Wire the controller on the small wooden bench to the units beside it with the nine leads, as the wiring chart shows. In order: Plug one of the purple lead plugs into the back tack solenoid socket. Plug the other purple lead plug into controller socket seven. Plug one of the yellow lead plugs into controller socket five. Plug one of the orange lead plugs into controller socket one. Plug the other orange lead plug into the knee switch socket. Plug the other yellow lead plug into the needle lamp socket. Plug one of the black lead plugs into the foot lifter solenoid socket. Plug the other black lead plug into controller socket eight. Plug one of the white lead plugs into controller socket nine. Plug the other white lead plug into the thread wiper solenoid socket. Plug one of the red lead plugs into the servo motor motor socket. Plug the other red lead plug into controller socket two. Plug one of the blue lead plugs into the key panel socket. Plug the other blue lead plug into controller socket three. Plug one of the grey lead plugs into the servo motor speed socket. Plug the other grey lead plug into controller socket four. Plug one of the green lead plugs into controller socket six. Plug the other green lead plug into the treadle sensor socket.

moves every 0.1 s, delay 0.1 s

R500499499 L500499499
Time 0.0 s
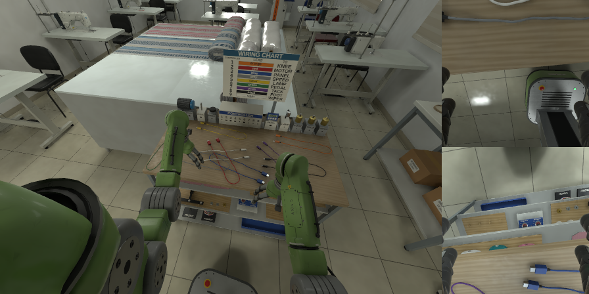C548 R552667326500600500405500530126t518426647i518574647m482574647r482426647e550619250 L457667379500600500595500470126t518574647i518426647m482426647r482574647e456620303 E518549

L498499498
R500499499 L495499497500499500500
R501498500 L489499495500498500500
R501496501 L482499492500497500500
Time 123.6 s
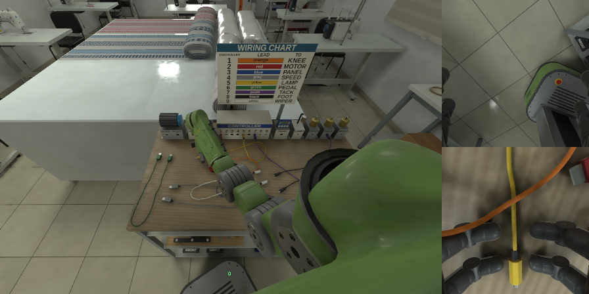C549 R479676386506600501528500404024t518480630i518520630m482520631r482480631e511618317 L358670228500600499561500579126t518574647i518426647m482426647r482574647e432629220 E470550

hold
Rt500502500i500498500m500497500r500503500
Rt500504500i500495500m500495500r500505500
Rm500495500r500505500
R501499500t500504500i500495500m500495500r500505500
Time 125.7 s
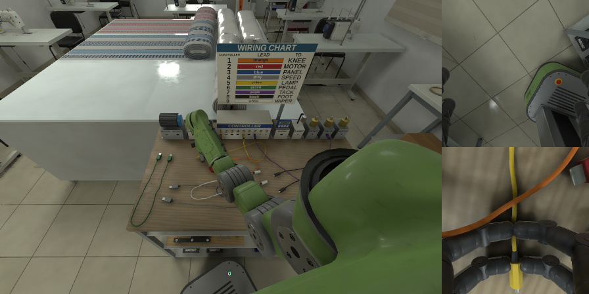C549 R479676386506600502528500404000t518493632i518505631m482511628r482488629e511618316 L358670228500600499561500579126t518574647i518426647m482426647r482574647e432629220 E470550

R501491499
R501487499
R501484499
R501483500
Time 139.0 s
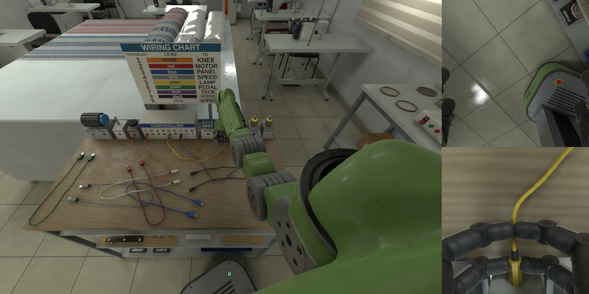C549 R504668408500600494400500501000t518493631i518505631m482511629r482488630e520604338 L358669229500600500561500579126t518574647i518426647m482426647r482574647e431629222 E470550

R501498498
R501498496
R501498496
hold
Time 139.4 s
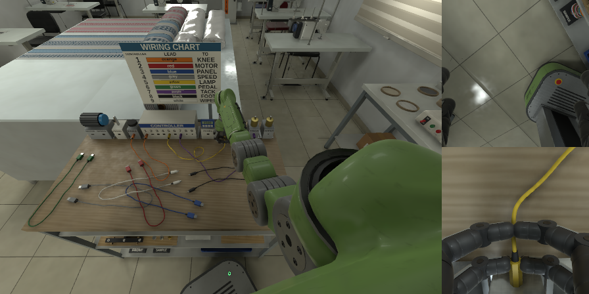C549 R504668406500600495400500501000t518493631i518505631m482511629r482488630e521605334 L358669228500600499561501579126t518574647i518426647m482426647r482574647e431628220 E470550

Rm500477484
hold
Rt500517487i500474479
Rt500511491i500482486m500484490r500517489
Rt500498497i500500496m500497498r500504497
Rt500489499i500512499m500507501r500493500
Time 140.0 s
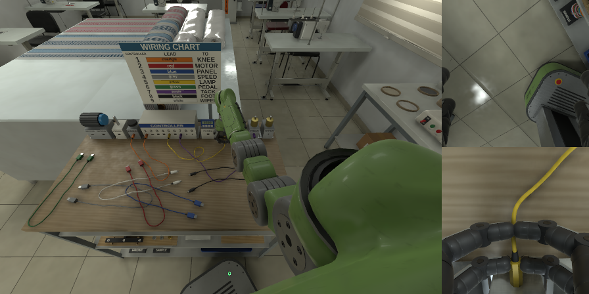C549 R504668406500600494400500501000t518493631i518505631m482511629r482488630e521605334 L358669227500600499561501579126t518574647i518426647m482426647r482574647e431628220 E470550

Rt500488500i500515499m500509501r500492500
Rt500489502i500515501m500509501r500492501
Rt500496501i500507501m500505501r500495501
Rm500501500r500499500
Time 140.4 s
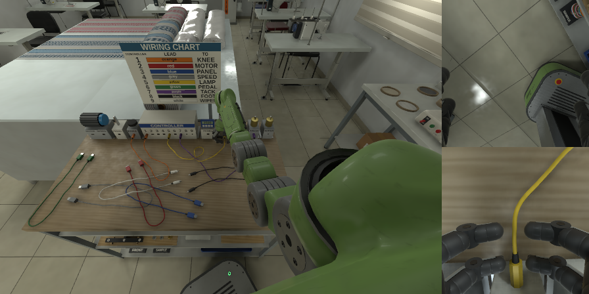C549 R504668406500600495400500501021t518481630i518518630m482519630r482481630e521606334 L358669228500600500561500579126t518574647i518426647m482426647r482574647e431629220 E470550

Ri500499500
R501497499i500499500r500501500
R501494499
R501488497
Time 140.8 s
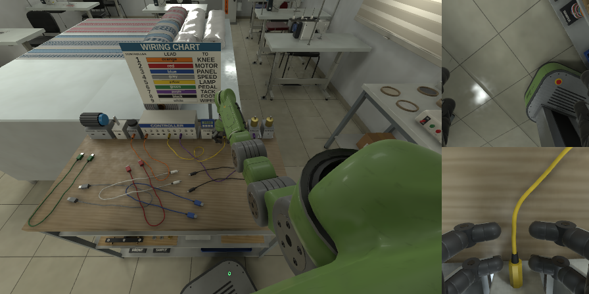C549 R504668406500600495400500501024t518480631i518520630m482520630r482480630e521606334 L358669228500600499561501579126t518574647i518426647m482426647r482574647e431628220 E470550

R500484493
R498483486501496500500
R497485478501490500500
R494489472500483500500
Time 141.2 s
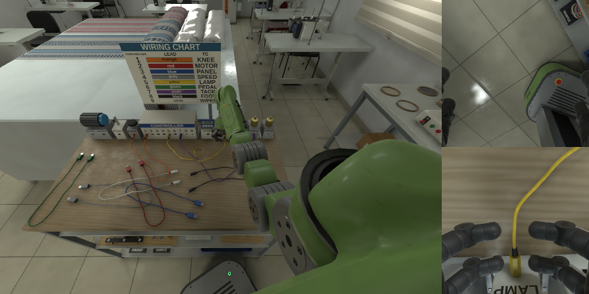C549 R503662403500600496400500499023t518480631i518520630m482520630r482481630e521606331 L358669228500600499561501579126t518574647i518426647m482426647r482574647e431628220 E470550

R490495468500477499500
R488500466500472499500
R487502466500469500500
R487503467499468500500
